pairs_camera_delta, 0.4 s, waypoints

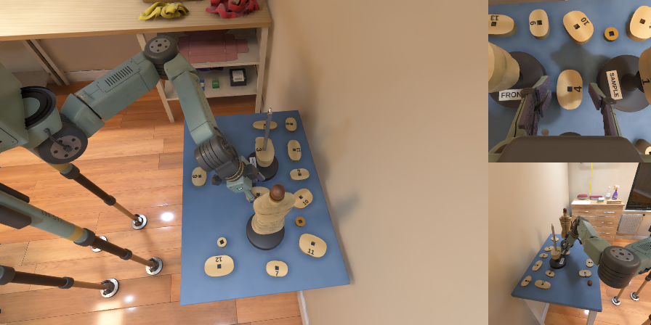R 42 86 750, 47 43 77, 4 86 -50, 67. Base. Camera 1518, 1 -51 -86

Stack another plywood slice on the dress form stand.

position x=+0 y=+11 z=+18 rotation rx=-0.1 ry=+0.1 rz=+0.0 | base forward=+0 left=+0 turn_left=+0.0
